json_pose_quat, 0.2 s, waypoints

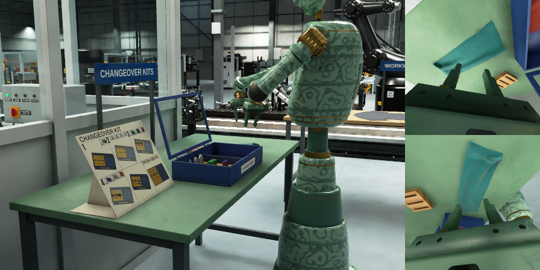R 440 -228 173, -15 29 -95, -88 -47 0, 50. L 358 -86 170, 22 -14 -97, 70 72 5, 50. Base. Camera -100 2101 504, 31 -93 -17, -95 -32 -1
{"right": {"position": [0.440, -0.228, 0.173], "rotation": [0.085, -0.845, 0.509, 0.139], "gripper": 0.050}, "left": {"position": [0.358, -0.086, 0.170], "rotation": [0.130, 0.375, 0.917, -0.025], "gripper": 0.050}, "base": [0.000, 0.000, 0.000]}

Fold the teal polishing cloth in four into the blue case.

{"right": {"position": [0.448, -0.217, 0.178], "rotation": [0.074, -0.881, 0.445, 0.146]}, "left": {"position": [0.358, -0.097, 0.175], "rotation": [0.139, 0.338, 0.931, -0.030]}}
